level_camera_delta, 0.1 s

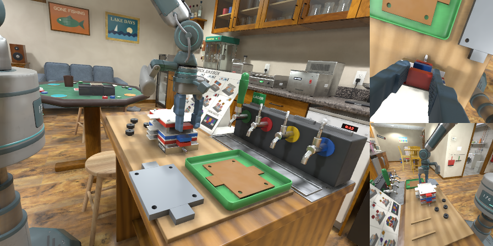R 7 190 558, 1 100 0, -88 1 -48, 39. Camera 295, 3 30 95, 99 -10 0

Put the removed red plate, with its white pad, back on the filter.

R500504500501500500490
